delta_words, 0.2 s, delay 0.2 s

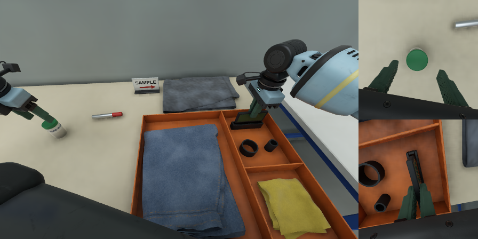R 271 368 363, 0 100 1, -8 0 100, 8. L -471 344 319, 3 98 17, 98 0 -17, 70. Base. Head 16 48. Camera 456, 0 74 67, 100 0 0

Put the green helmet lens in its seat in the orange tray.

R down 10 tipaway 0 close 3 L right 0 E499500
